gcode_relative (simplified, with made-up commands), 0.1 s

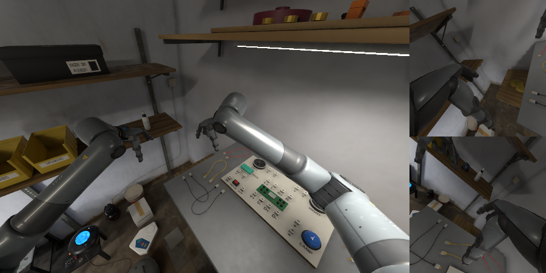R 608 -11 1102, 1 0 -100, 80 61 0, 71, tips 16 -13 122, 29 105 123, 6 44 75, -13 40 66. L 588 261 1082, 15 -17 -97, -99 0 -15, 96, tips 17 13 122, 29 -106 123, 6 -107 125, -13 -41 67. Base. Head 0 36. Camera 137 1 1470, 81 0 -59, 0 -100 0

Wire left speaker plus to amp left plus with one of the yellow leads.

T1 G91 G1 X0.4 Y0.1 Z-12.4 A0.0 B0.0 C0.0 S56.8
T1 M100 (thumb) 0.0 4.7 0.6
T1 M100 (index) -0.6 -5.6 -1.3
